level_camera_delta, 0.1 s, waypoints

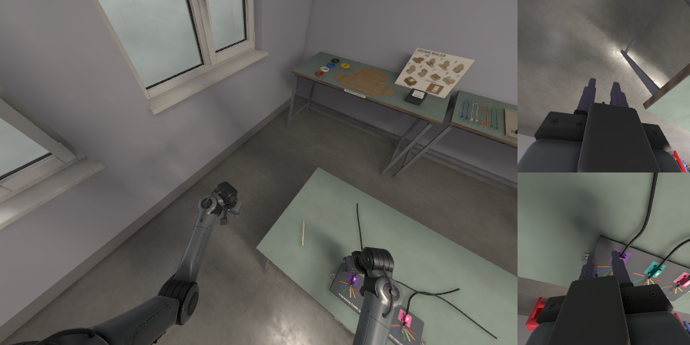R 370 807 94, 0 100 0, 99 0 -13, 30. L -126 799 330, 0 100 0, 95 0 -32, 30. Base. Camera 866, 0 81 59, 100 0 0

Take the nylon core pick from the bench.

R480500530500442501500 L500501500499501500500 B500500500
